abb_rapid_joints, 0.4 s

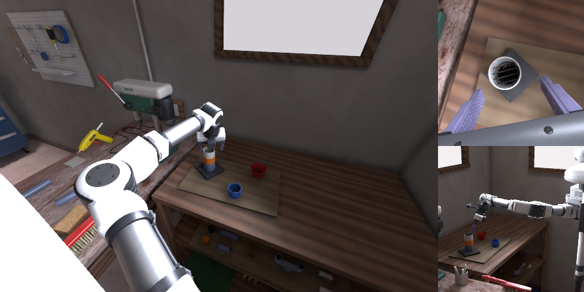R joints -82 102 90 86 95 73 -44, 756 413 169, 32 25 -91, 62 -79 0, 84. Torso joints 609. Base. Camera 245 47 619, 69 44 -57, 53 -85 0
MoveAbsJ [-82.1,101.5,90.2,85.6,95.0,73.0,-44.0], vmax, fine, tool0;
g_MoveTo 84.0;
Set_torso [609.5];
Set_base [0.0,0.0,0.0];

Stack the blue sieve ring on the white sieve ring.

MoveAbsJ [-87.5,102.6,88.2,104.1,96.0,74.3,-53.1], vmax, fine, tool0;
Set_base [-0.2,-0.1,0.0];
